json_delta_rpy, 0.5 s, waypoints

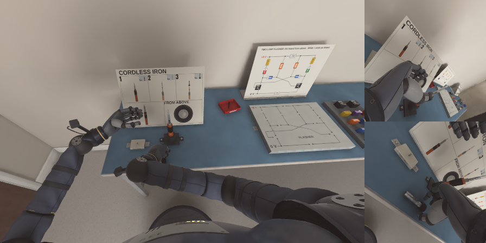R 386 40 23, -2 -34 -94, 100 -7 0, 22, tips 15 21 124, 15 73 125, 6 43 74, -10 40 67, -21 39 60. L 507 116 196, -8 -100 0, -100 8 1, 44, tips 15 -18 125, 21 -77 126, 4 -76 125, -13 -77 122, -27 -78 109. Base. Head -8 53. Camera 124 -10 641, 60 -9 -80, -14 -99 0

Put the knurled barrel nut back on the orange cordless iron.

{"right": {"position": {"x": -0.1, "y": 0.1, "z": -5.2}, "rotation": {"roll": 0.2, "pitch": 0.1, "yaw": 0.0}, "thumb": {"thumb_x": 0.0, "thumb_y": 2.3, "thumb_z": 0.0}, "index": {"index_x": 0.0, "index_y": -1.6, "index_z": 0.0}, "middle": {"middle_x": 0.0, "middle_y": 0.1, "middle_z": -0.4}, "ring": {"ring_x": 0.0, "ring_y": 0.0, "ring_z": 0.2}, "little": {"little_x": 0.2, "little_y": -0.1, "little_z": 0.2}}, "left": {"position": {"x": -0.3, "y": -0.1, "z": -0.1}, "thumb": {"thumb_x": 0.1, "thumb_y": 0.3, "thumb_z": 0.0}, "index": {"index_x": 0.0, "index_y": 0.2, "index_z": -0.4}, "middle": {"middle_x": -0.8, "middle_y": 0.1, "middle_z": 0.5}, "ring": {"ring_x": 0.0, "ring_y": 0.6, "ring_z": 0.0}, "little": {"little_x": -0.3, "little_y": -0.9, "little_z": 0.7}}, "head": {"pan": 0.1, "tilt": -0.1}}
